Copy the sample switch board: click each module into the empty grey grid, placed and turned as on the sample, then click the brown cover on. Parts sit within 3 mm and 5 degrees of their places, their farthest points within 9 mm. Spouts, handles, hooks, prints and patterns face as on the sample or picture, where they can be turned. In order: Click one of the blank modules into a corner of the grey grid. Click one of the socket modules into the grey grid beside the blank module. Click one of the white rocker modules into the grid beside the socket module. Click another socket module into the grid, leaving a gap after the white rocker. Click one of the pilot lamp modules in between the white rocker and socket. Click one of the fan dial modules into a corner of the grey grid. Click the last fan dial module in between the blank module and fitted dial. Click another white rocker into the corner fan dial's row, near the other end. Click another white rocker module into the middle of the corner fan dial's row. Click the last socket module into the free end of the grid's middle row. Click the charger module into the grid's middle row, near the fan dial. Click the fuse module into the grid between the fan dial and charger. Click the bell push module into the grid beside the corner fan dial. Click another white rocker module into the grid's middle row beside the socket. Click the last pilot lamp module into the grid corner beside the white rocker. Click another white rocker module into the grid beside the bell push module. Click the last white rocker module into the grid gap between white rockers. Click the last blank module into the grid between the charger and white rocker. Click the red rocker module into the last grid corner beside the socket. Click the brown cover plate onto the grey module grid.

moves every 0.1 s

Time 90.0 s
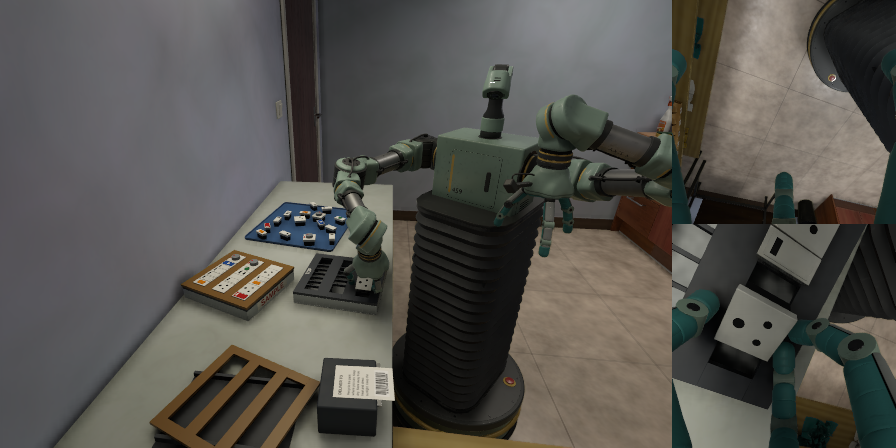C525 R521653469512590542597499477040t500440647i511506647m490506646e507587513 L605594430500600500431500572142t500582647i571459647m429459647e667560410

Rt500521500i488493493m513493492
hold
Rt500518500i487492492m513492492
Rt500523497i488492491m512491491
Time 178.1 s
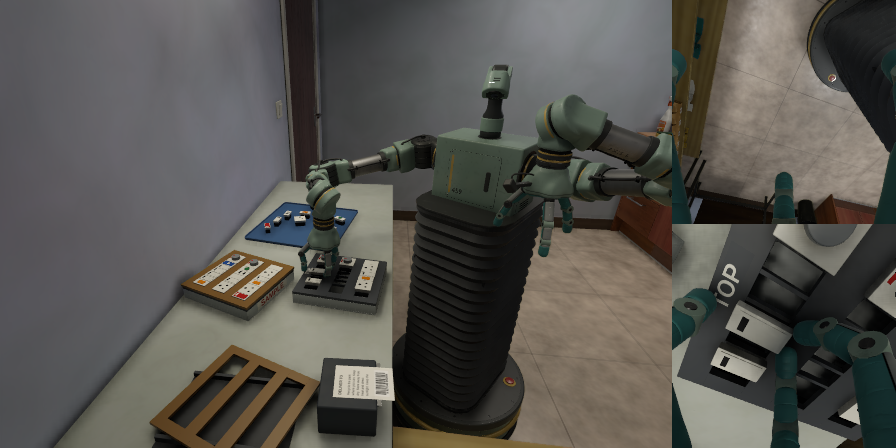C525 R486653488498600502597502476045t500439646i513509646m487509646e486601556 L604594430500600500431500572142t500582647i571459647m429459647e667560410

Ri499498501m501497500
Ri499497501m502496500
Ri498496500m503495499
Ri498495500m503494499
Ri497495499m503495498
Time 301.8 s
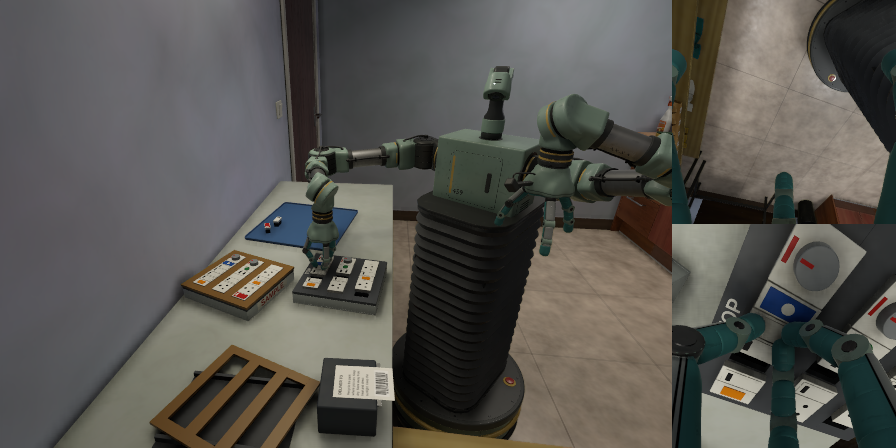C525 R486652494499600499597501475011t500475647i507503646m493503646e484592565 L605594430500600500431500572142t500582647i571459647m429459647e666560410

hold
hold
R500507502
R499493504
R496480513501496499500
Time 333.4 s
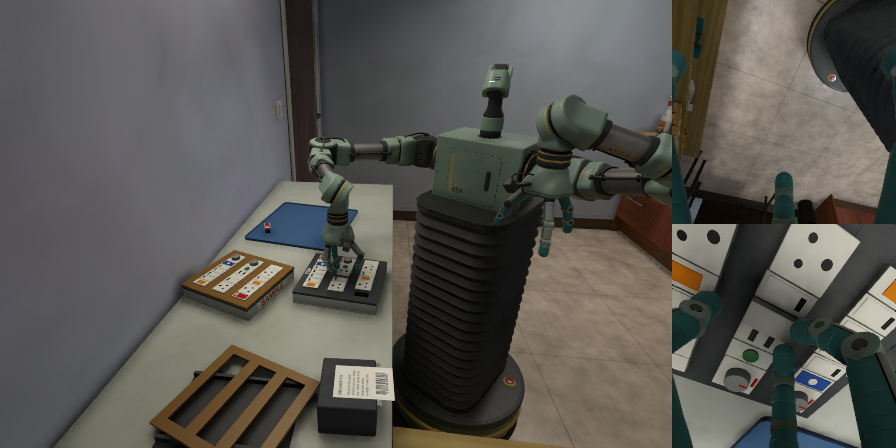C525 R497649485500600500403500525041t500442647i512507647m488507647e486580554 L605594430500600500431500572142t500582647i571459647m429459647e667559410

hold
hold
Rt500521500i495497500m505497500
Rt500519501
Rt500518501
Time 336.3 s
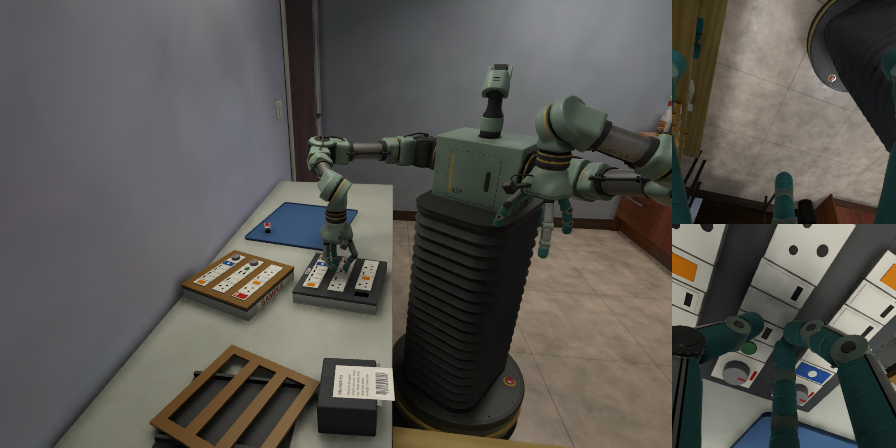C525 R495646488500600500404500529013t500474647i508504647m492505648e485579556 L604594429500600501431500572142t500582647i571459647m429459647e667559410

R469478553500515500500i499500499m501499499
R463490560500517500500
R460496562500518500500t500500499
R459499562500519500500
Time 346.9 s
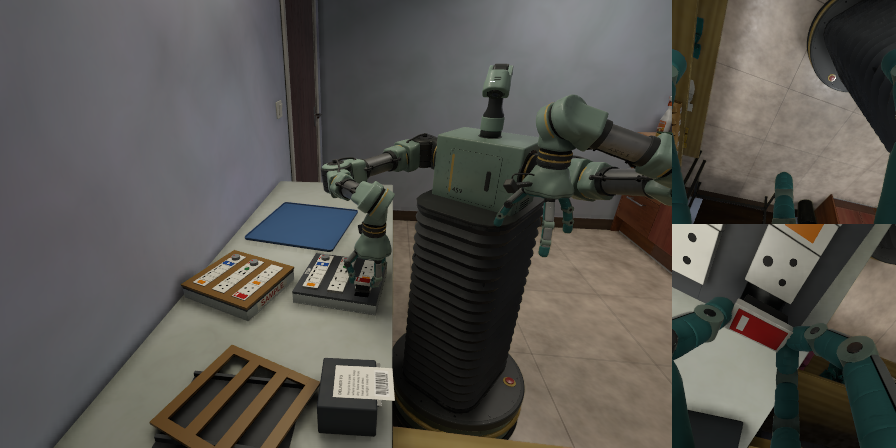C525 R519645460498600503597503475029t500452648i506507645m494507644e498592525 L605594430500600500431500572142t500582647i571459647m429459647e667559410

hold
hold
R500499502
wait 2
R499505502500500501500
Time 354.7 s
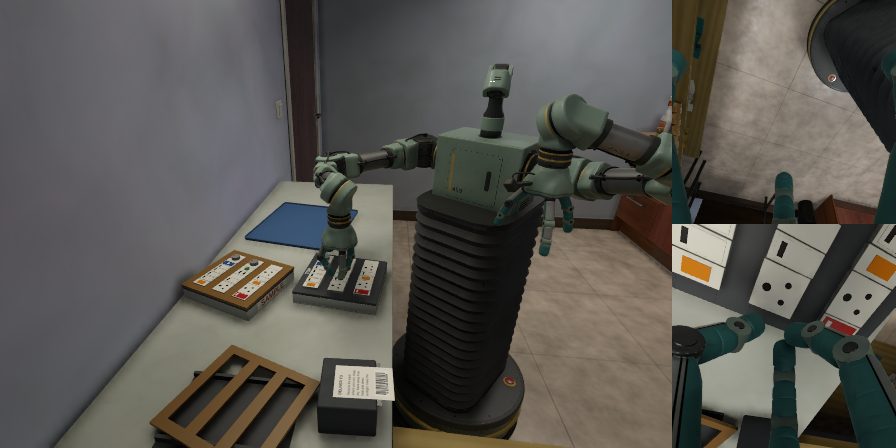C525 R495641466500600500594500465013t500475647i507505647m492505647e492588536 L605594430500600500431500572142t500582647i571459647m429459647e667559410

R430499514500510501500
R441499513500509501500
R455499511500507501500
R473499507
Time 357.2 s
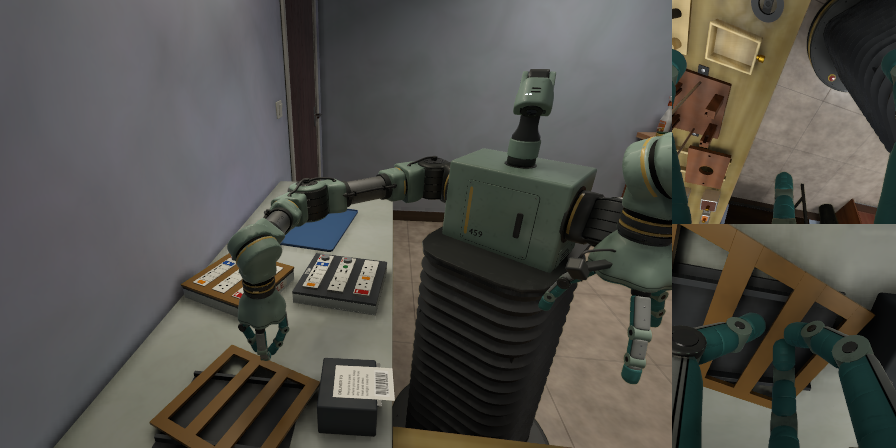C525 R460642392500600500589501453012t500475647i507505647m493504647e480586460 L593594351500600501431500572142t500582647i571459647m429459647e655559331

B533526500
B526520500
B518514500
B510508500
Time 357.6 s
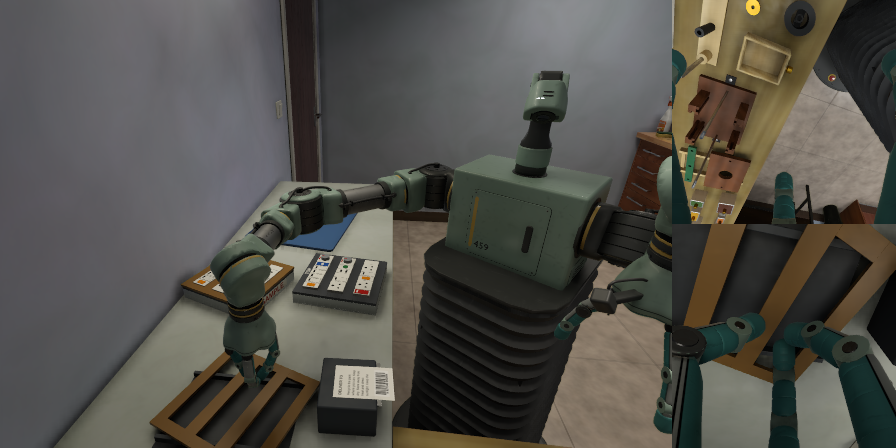C525 R458642377500600500589501453012t500475647i507505647m493504647e477586446 L590594337500600501431500572142t500582647i571459647m429459647e653559317

hold
hold
hold
hold
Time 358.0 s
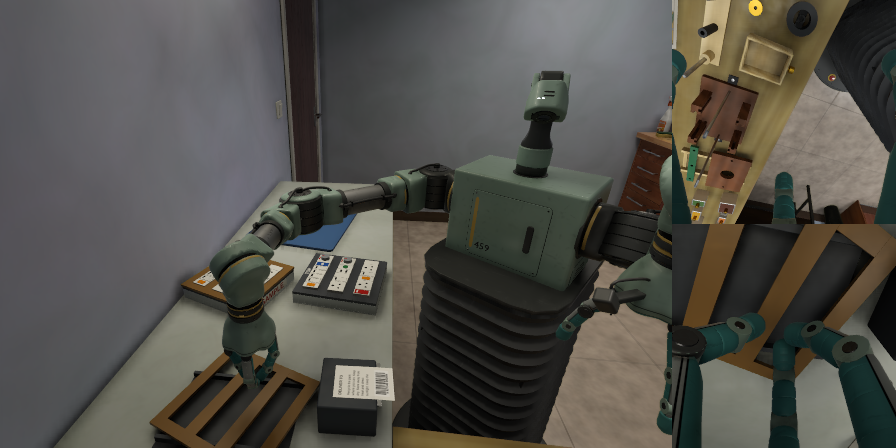C525 R458641377500600500588500453012t500475647i507505647m493504647e477586445 L591594337500600500431500572142t500582647i571459647m429459647e653559316

hold
hold
hold
hold
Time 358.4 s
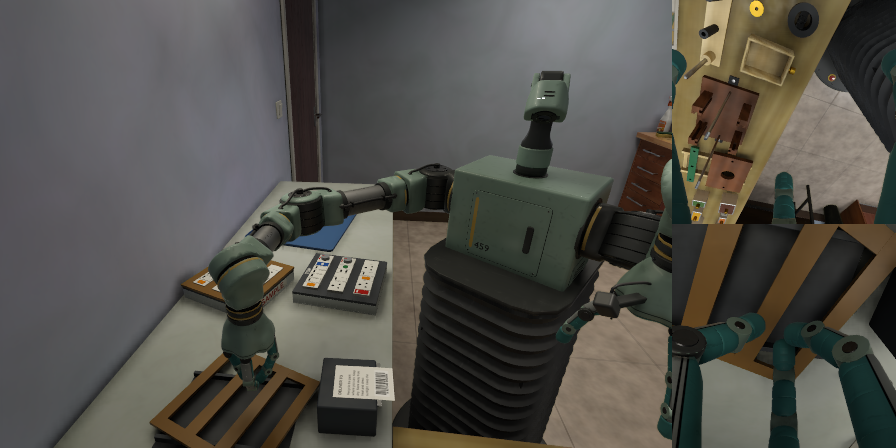C525 R458642376500600500589500454012t500475647i507505647m493504647e478586445 L590594336500600501431500572142t500582647i571459647m429459647e653559316

hold
hold
hold
hold
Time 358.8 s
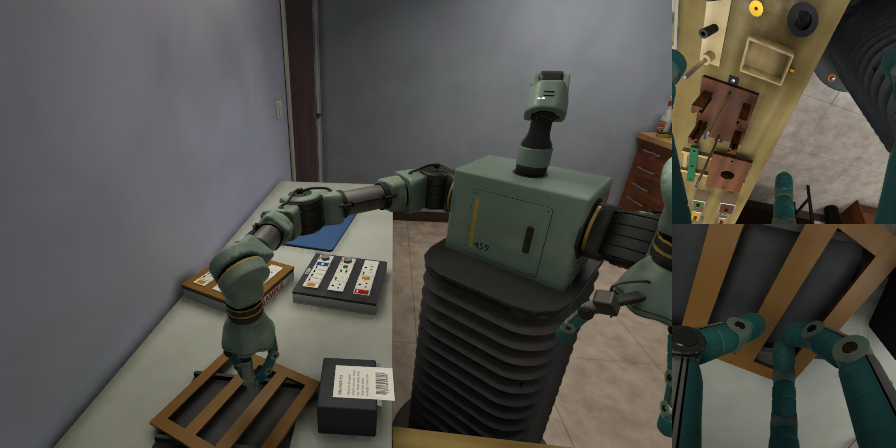C525 R458641377500600500589500453012t500475647i507505647m493504647e478586445 L590594336500600500431500572142t500582647i571459647m429459647e653559316

hold
Rt500491500i506503500m494504500
hold
Ri506503500m494504500
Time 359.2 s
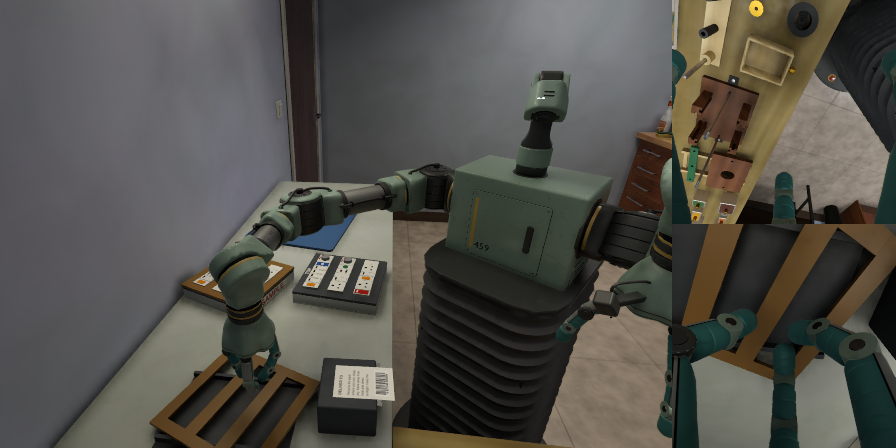C525 R458641377500600500589500453024t500468647i512507647m488507647e478586445 L590594336500600500431500572142t500582647i571459647m429459647e653559316

Ri506504499m494503499
Ri506504499m494503499
Ri506504499m494503499
Ri508504500m492504500
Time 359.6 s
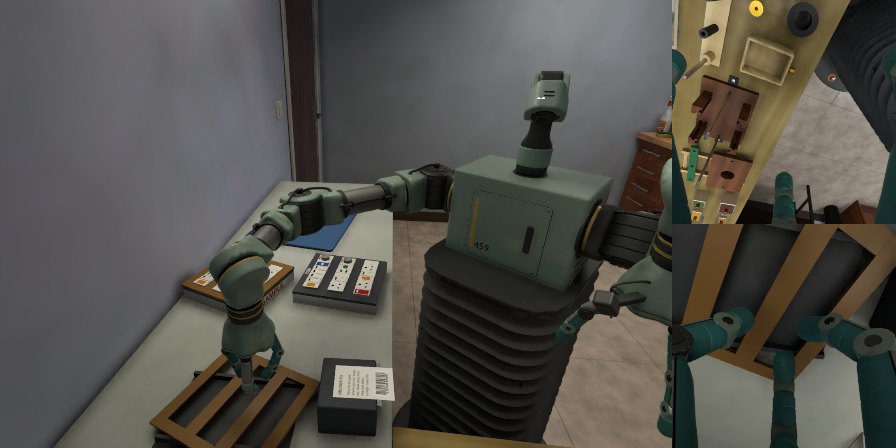C525 R458641377500600500589500453035t500466647i518511645m482511646e478586445 L590594336500600500431500572142t500582647i571459647m429459647e653559316

Ri509505501m491505501
Ri510505501m491505501
Ri507504501m493504501
hold
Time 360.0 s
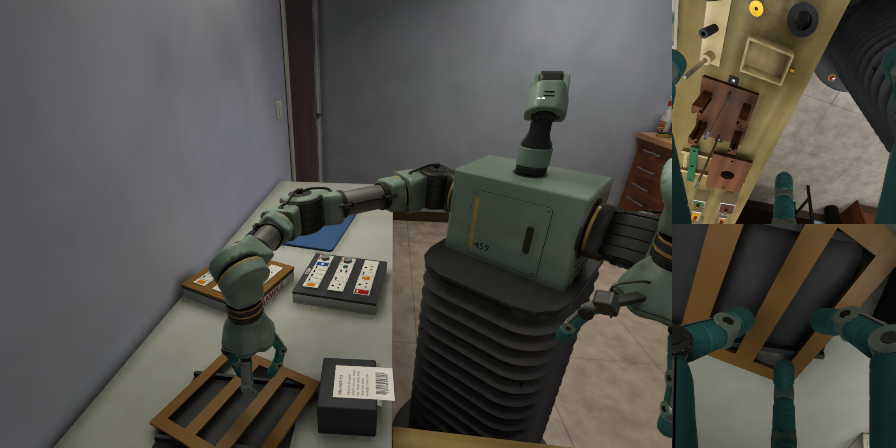C525 R458641377500600500589500453049t500466647i528516647m472516647e478586445 L590594336500600500431500572142t500582647i571459647m429459647e653559316

hold
Rm499501500
hold
R500506501
R499518500
R498532498
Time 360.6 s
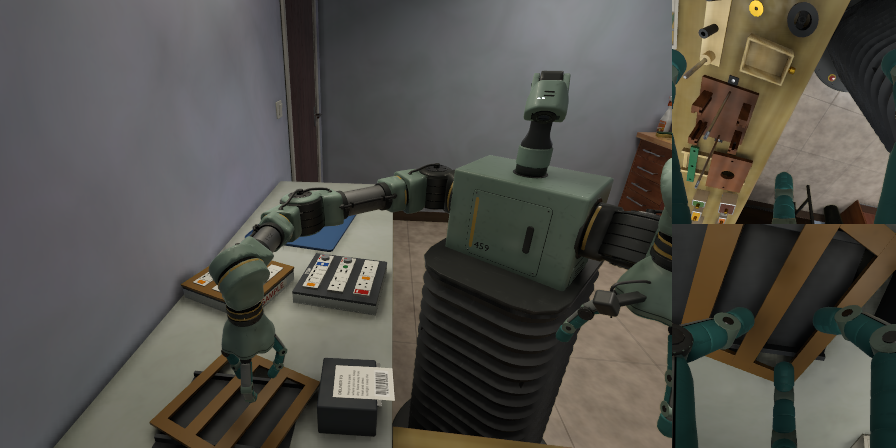C525 R457643377500600500588500453051t500466647i529517647m471517647e478587444 L590594336500600500431500572142t500582647i571459647m429459647e653559316

R498540497
R498541497
R499535499
R500525500
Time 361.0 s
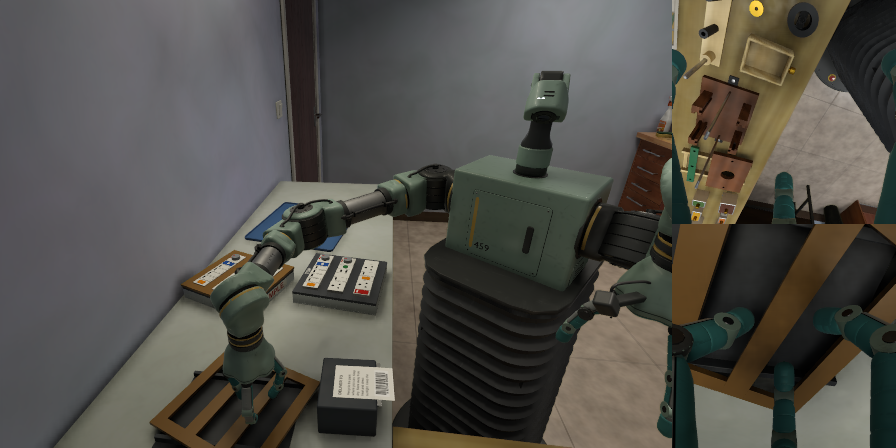C525 R457656375500600500589500453051t500466647i529517647m471517647e479595442 L590594336500600500431500572142t500582647i571459647m429459647e653559316

R500514501
hold
hold
hold
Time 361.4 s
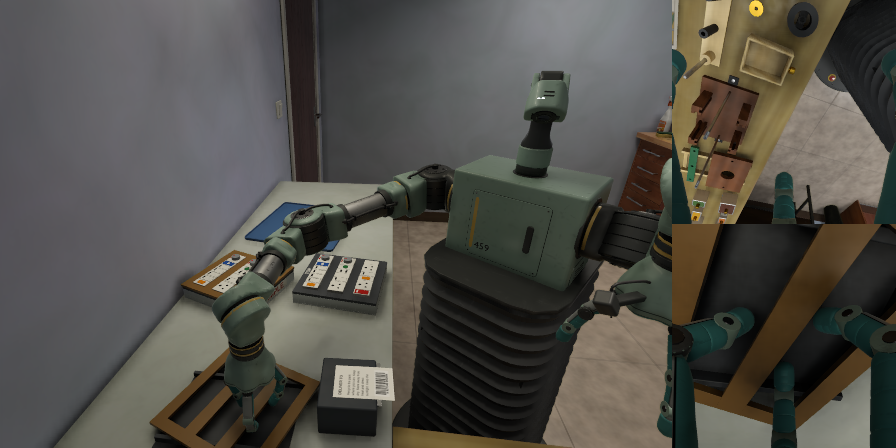C525 R456660375500600500589500453051t500466647i529517647m471517647e480597442 L590594336500600500431500572142t500582647i571459647m429459647e653559316

hold
Rt500507501i496498501m504498501
hold
Rt500507500i496498501m504498501
Rt500509499i496498501m504497501
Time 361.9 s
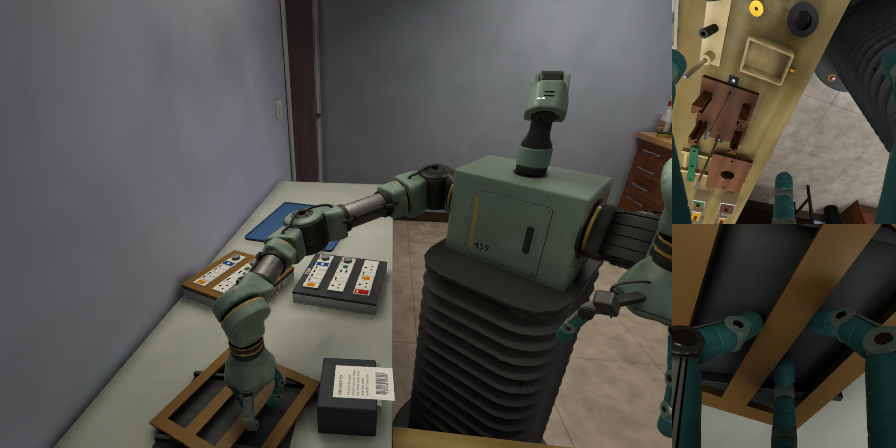C525 R456660375500600500589500453041t500473647i525515648m474515648e480597442 L590594336500600500431500572142t500582647i571459647m429459647e653559316

Rt500508499i495497500m505497500
Rt500509499i495497500m505496500
Rt500510498i495496500m506495499
Rt500511497i496494500m505494499
Rt500513496i496493499
Rt500515494
Rt500517492
hold
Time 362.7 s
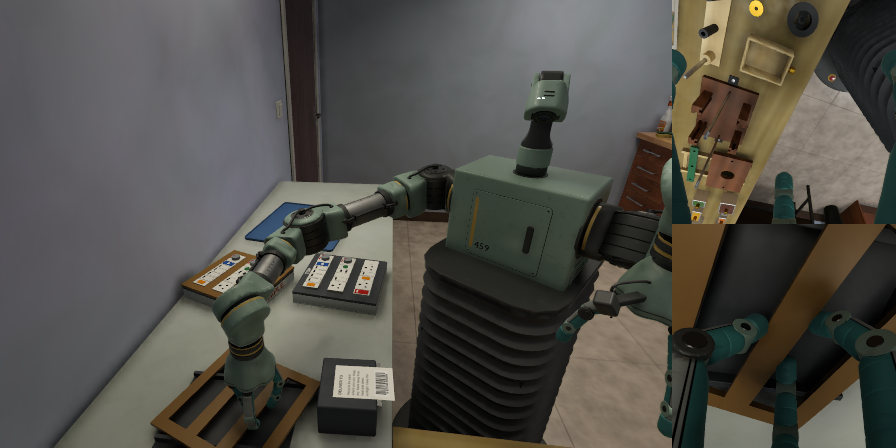C525 R456660375500600500588500453036t500479648i523516650m477517650e480597442 L590594336500600500431500572142t500582647i571459647m429459647e653559316

hold
R501485501
R501470502
R501452501
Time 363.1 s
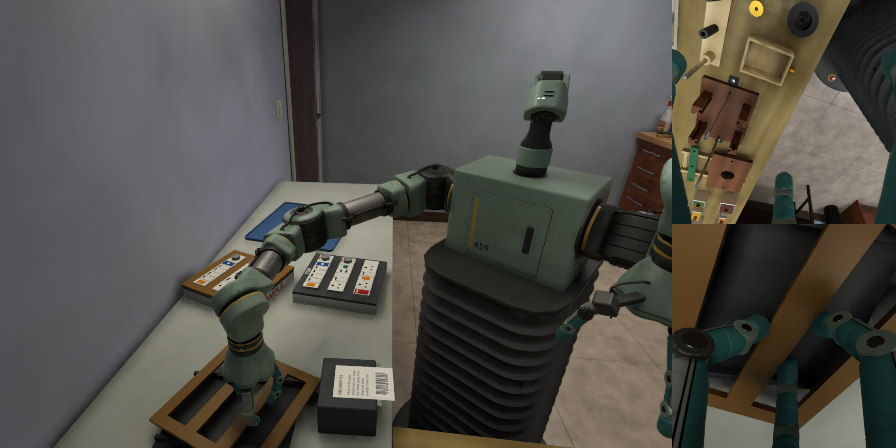C525 R456655375500600500588500453037t500479647i523517650m477517650e479595442 L590594336500600500431500572142t500582647i571459647m429459647e653559316

R503443503500499500500
R513445511500498500500
R524453521500496500500
R537469532500495500500
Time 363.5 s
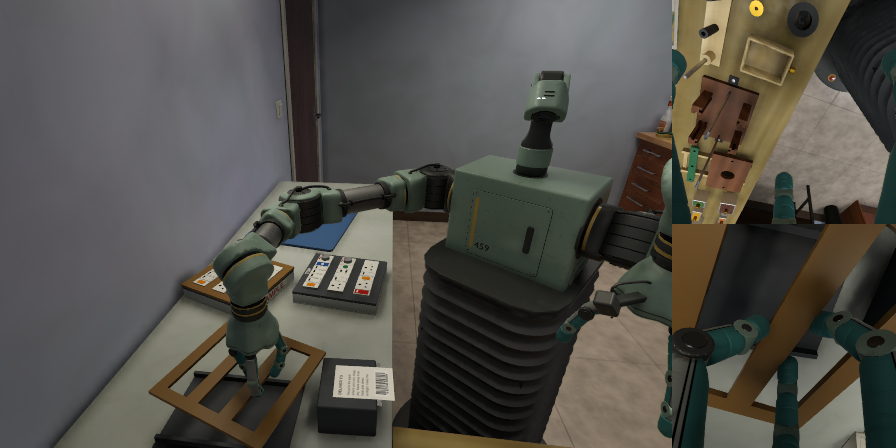C525 R461639379500600500590500456037t500479647i523517650m477517650e477585446 L590594336500600500431500572142t500582647i571459647m429459647e653559316

R546483539500494500500
R551493544500493500500
R553498545500493500500
R553500545500493500500
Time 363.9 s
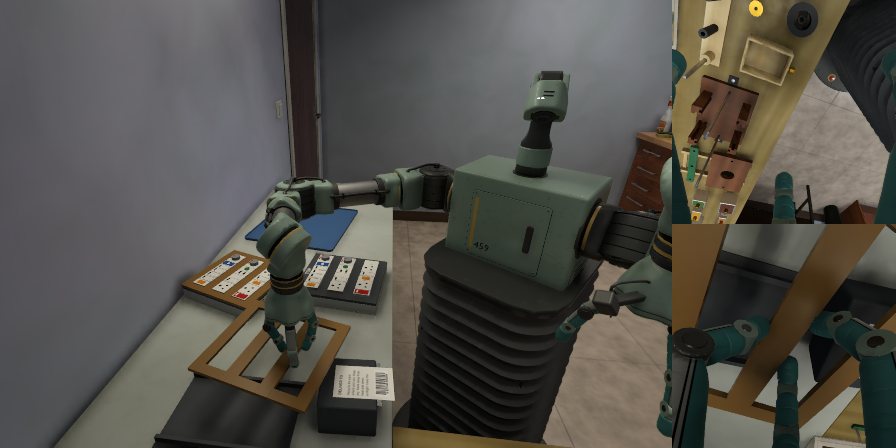C525 R476637392499600499593500463037t500479647i523517650m477517650e473585461 L590594337500600500431500572142t500582647i571459647m429459647e653559316

R554501545501493500500e495512534
R554501545501492500500
R553500544501492500500
R546500538500494499500
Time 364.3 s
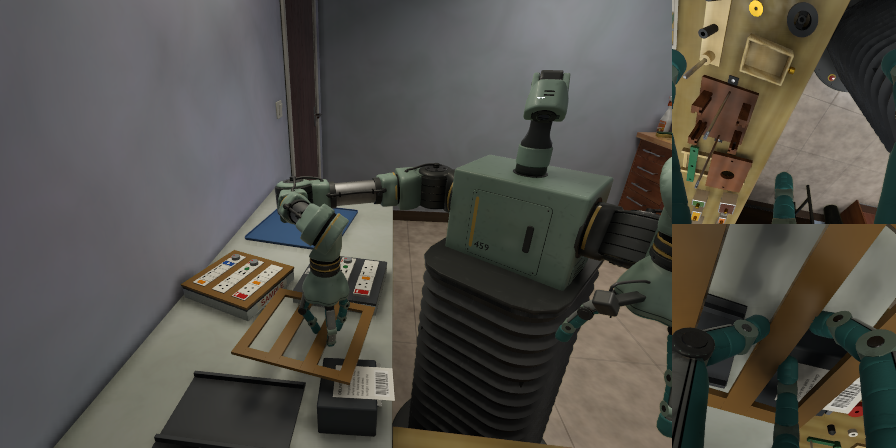C525 R492637406499600500596501470037t500479647i523517650m477517650e471588471 L590594337500600500431500572142t500582647i571459647m429459647e653559316

R537500531500495499500
R523499520
hold
hold
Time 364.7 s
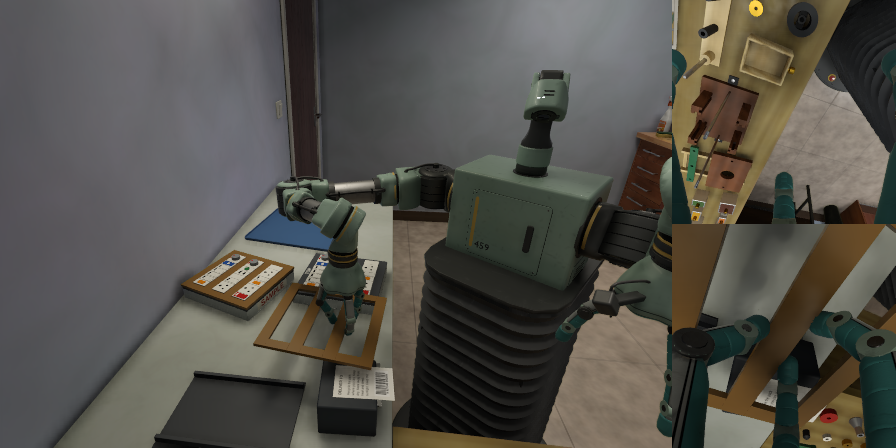C525 R500638413500600499596500474037t500479647i523517650m477517650e471589476 L590594337500600500431500572142t500582647i571459647m429459647e653559316

R502499501501500500500
hold
hold
B498498500
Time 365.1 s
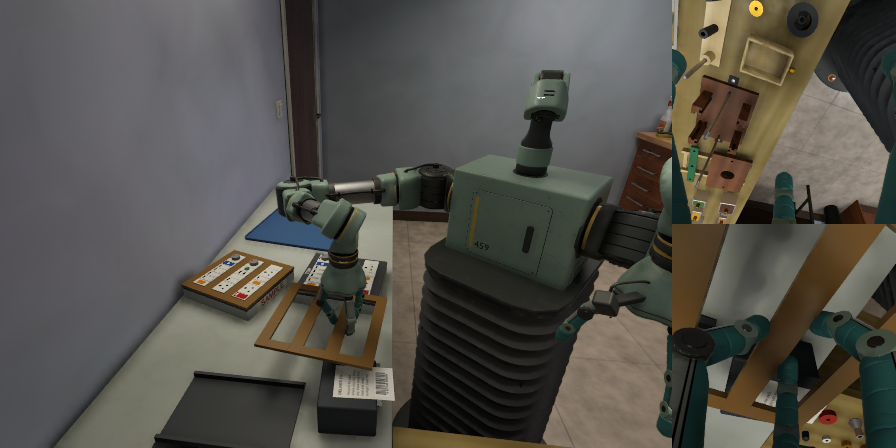C525 R500638413500600500596500474037t500479647i523517650m477517650e471589475 L590594336500600500431500572142t500582647i571459647m429459647e653559316

B491493500
B482486500
B472478501
B463471501
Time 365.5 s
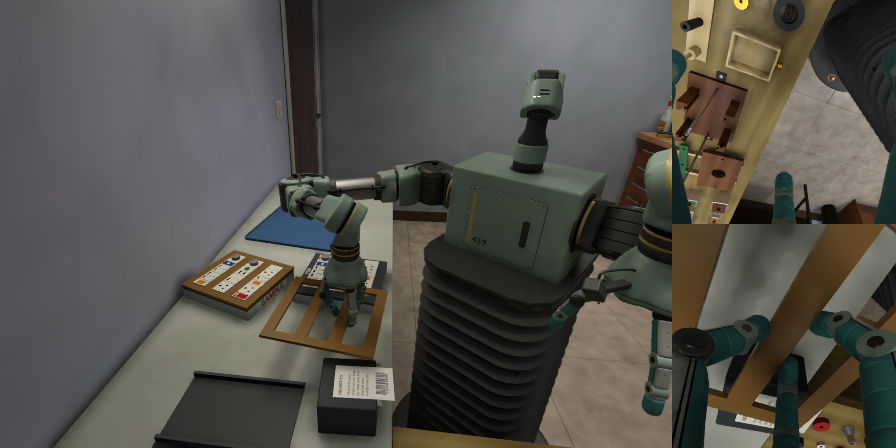C525 R501638422500600501596501474037t500479647i523517650m477517650e472589484 L592594346500600501431500572142t500582647i571459647m429459647e654559324

B455466501
B450462500
B447459501
B447458501
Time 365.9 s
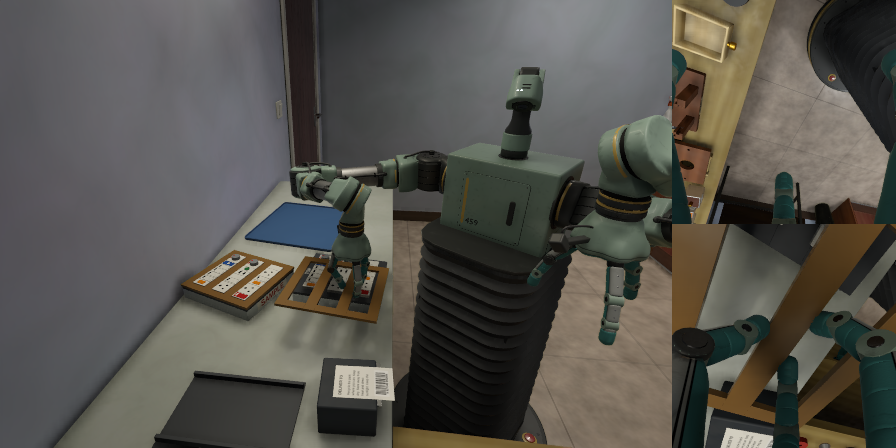C525 R506638449500600500597500474037t500479647i523517650m477517650e475589508 L596594373500600500431500572142t500582647i571459647m429459647e658559349

B448459501
B450462500
B454465501
B461470501
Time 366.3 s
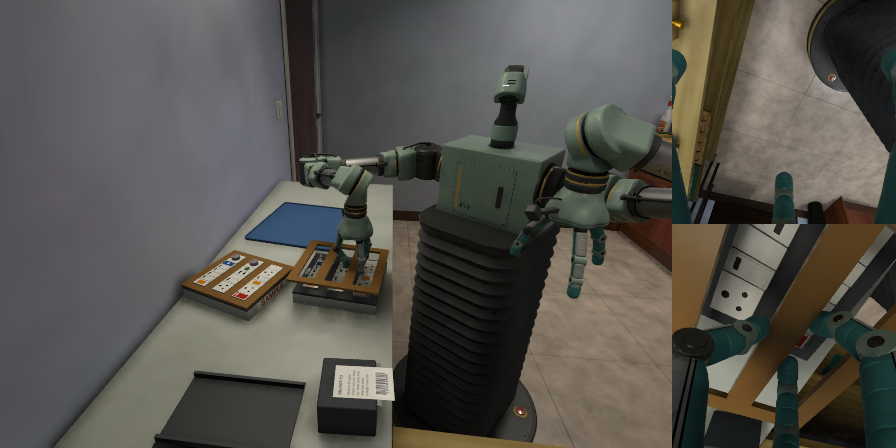C525 R509638474500600500597500474037t500479647i523517650m477517650e479589533 L600594399500600500431500572142t500582647i571459647m429459647e662559375

B469476501
B478483500
B488490500
hold
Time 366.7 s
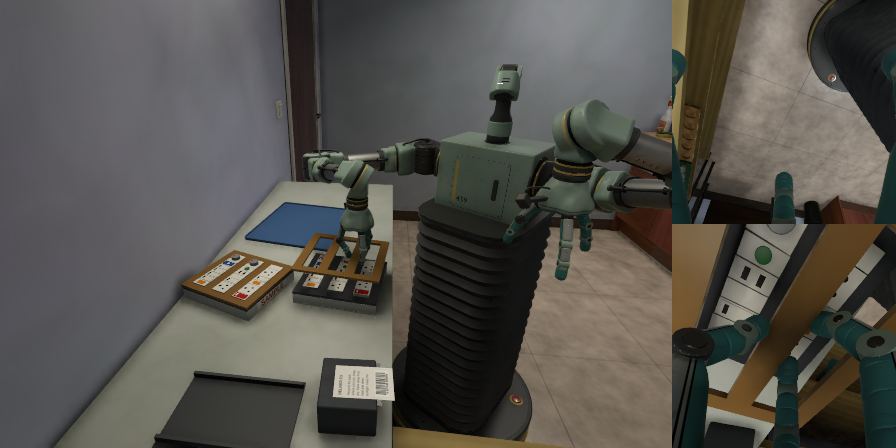C525 R510638484500600500597500474037t500479647i523517650m477517650e481590546 L601594409500600500431500572142t500582647i571459647m429459647e664559388

hold
hold
R502497502
hold
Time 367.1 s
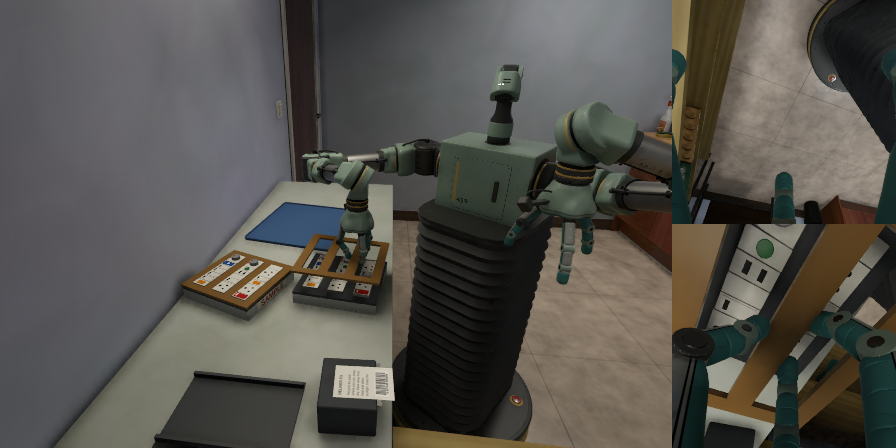C525 R510638483500600501597500474037t500479647i523517650m477517650e481589546 L601594407500600500431500572142t500582647i571459647m429459647e664559388

hold
hold
hold
hold
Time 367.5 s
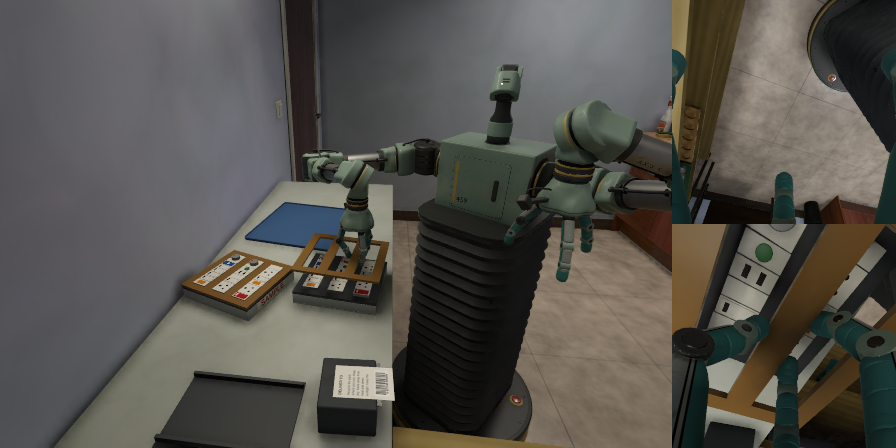C525 R510638484500600500597500474037t500479647i523517650m477517650e481589546 L601594408500600500431500572142t500582647i571459647m429459647e664559388

hold
hold
hold
R499504502499500497500
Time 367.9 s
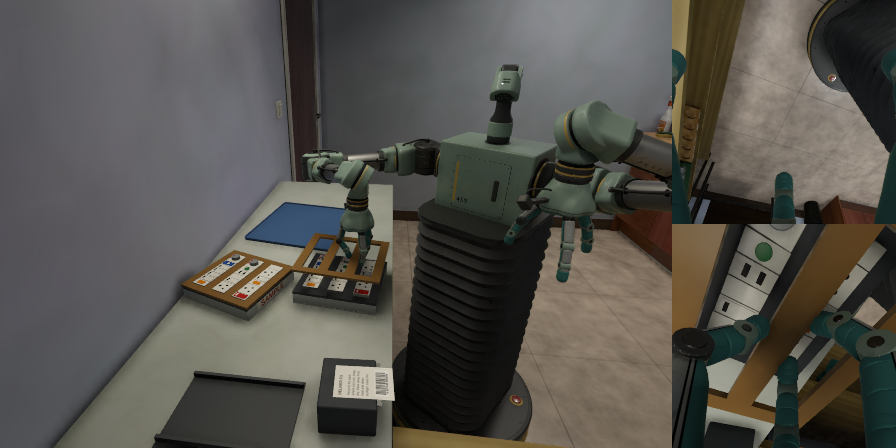C525 R511638483500600500597500474037t500479647i523517650m477517650e481589546 L602594408500600500431500572142t500582647i571459647m429459647e664559388

R498510503498501493500
R497515503497501491500
R497515503497501491500
R498510503498501494500
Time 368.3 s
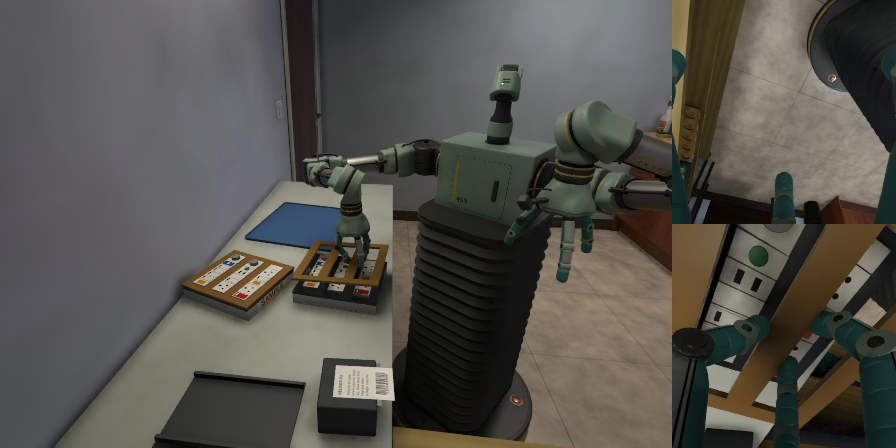C525 R510643484509600498596491474037t500479647i523517650m477517650e481594550 L601594408500600500431500572142t500582647i571459647m429459647e664559388

hold
hold
hold
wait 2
R500504500
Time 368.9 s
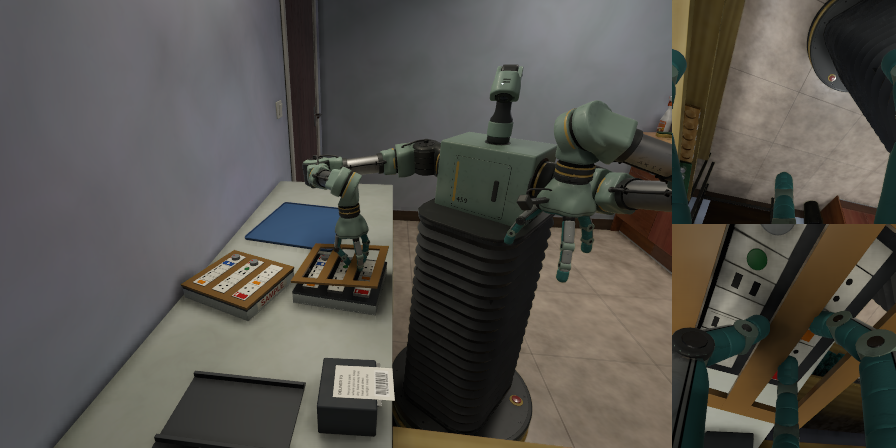C525 R510643484511599497596489473037t500479647i523517650m477517650e481596552 L602594408500600500431500572142t500582647i571459647m429459647e664559388

R501510500500499500500
R501514500
R501513501
R500512501500500500500
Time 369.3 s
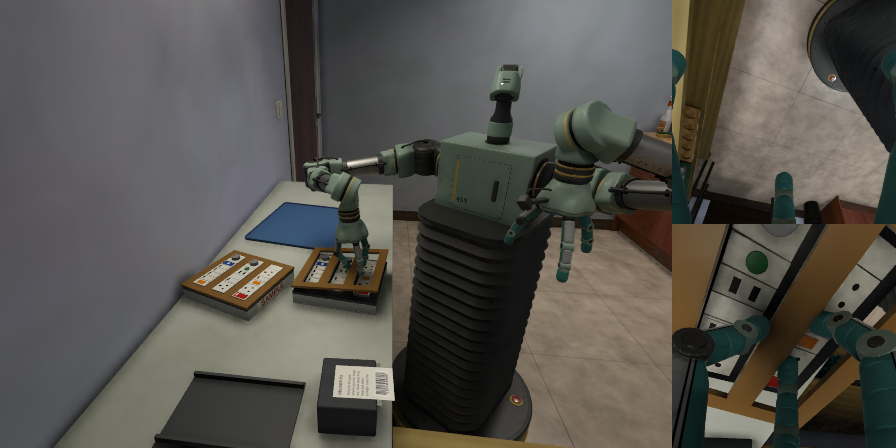C525 R510647484511599498596488474037t500479647i523517650m477517650e482598552 L602594408500600500431500572142t500582647i571459647m429459647e664559388

R500510501
hold
R501503501
R501500501
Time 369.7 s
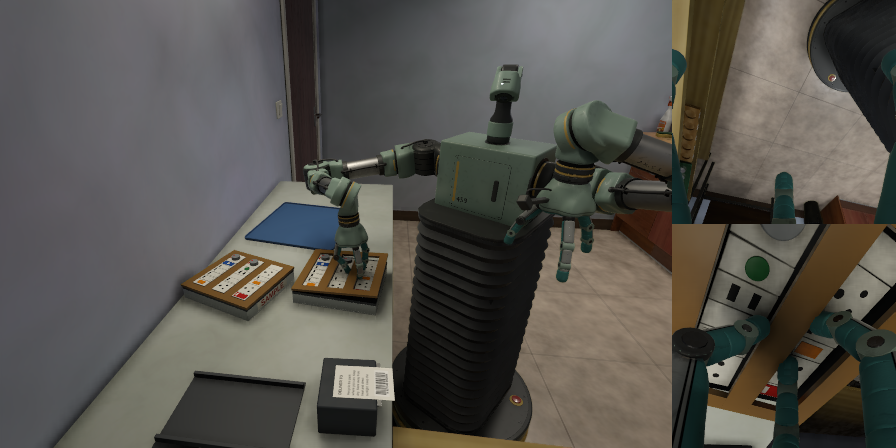C525 R510650484511599497596488474037t500480647i523517650m477518650e482600552 L602594408500600500431500572142t500582647i571459647m429459647e664559388

hold
hold
Rt500493499i507504500m493504500
Rt500494499i508504501m492504501
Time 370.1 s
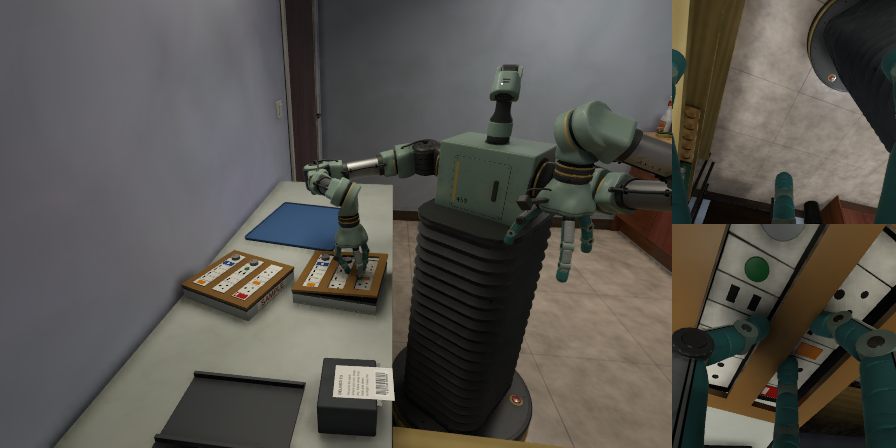C525 R510651484511599497596488474038t500478647i524517650m476518650e482600552 L602594408500600500431500572142t500582647i571459647m429459647e664559388

Rt500495498i508505501m492505501
Rt500492500i507503500m493503500
Rt500489501i505501499m495501499
Rt500488501i505501498m495500498
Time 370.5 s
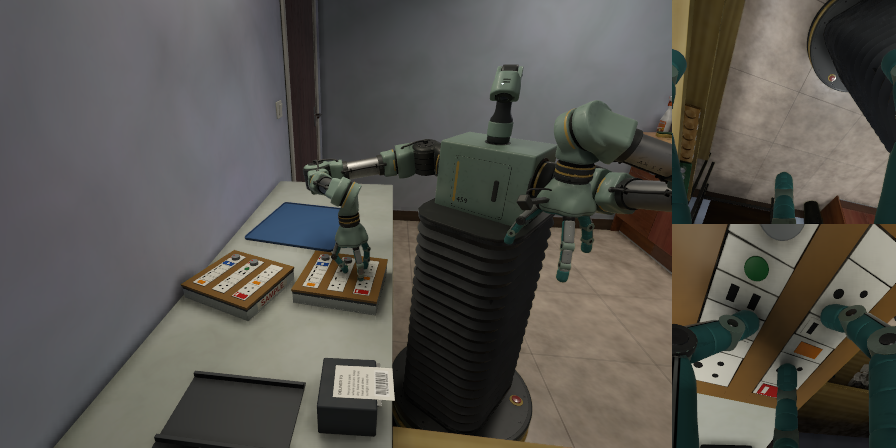C525 R510650484511599497596488474058t500468646i533521650m467522650e482600552 L602594408500600500431500572142t500582647i571459647m429459647e664559388

Rt500488500i505501498m495500498
Rt500489500m495501498
Ri504501498m496501498
Ri504502498m497501498
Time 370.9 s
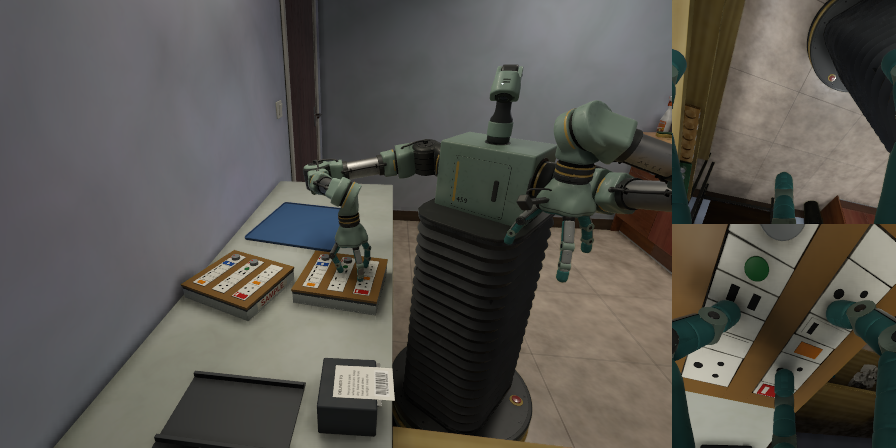C525 R510650484511599498596489474073t500455647i538522648m462522648e482600552 L602594408500600500431500572142t500582647i571459647m429459647e664559388

Ri503501498
hold
hold
R495495503501500503500
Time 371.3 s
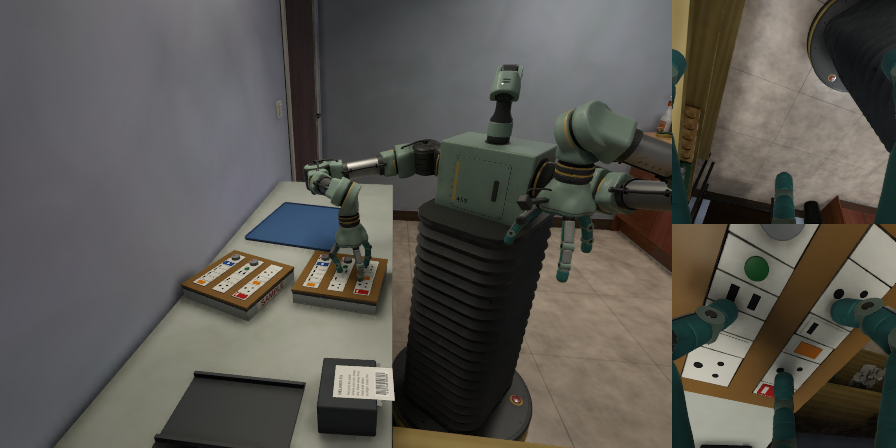C525 R510650484511599498596489474077t500454647i541523646m460523647e482600552 L602594408500600500431500572142t500582647i571459647m429459647e664559388

R490492504501499506500
R485491506502499509500
R484494506502499510500
R488496505502499507500
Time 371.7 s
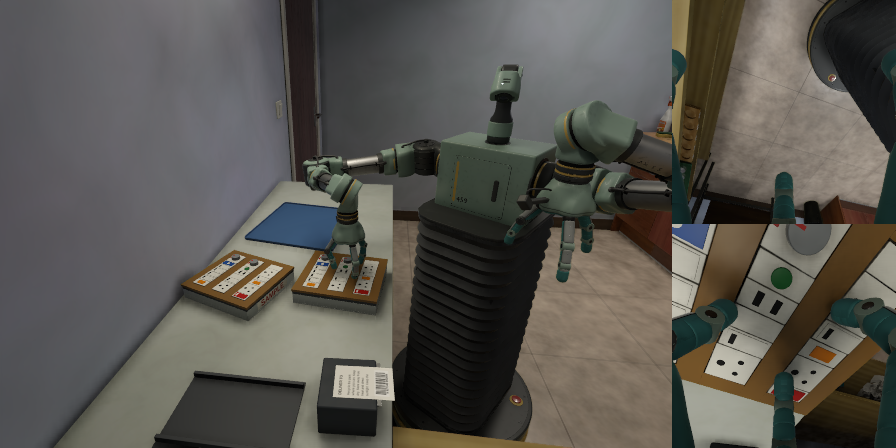C525 R505648485502600499597498474077t500454647i541523646m460523647e481596552 L602594408500600500431500572142t500582647i571459647m429459647e664559388

R493498503
hold
hold
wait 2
R500506501500500501500
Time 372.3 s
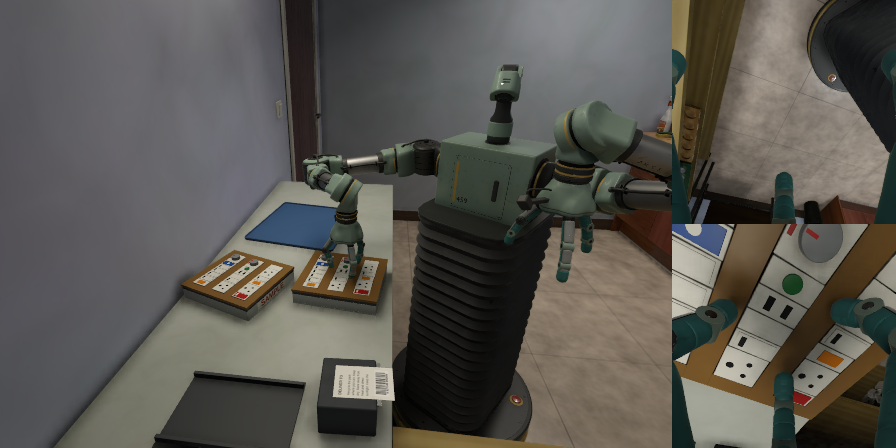C525 R503648486500600500597500475077t500454647i541523646m460523647e481595552 L602594408500600500431500572142t500582647i571459647m429459647e664559388

R500512501
R501517501
R501517501
R502519502
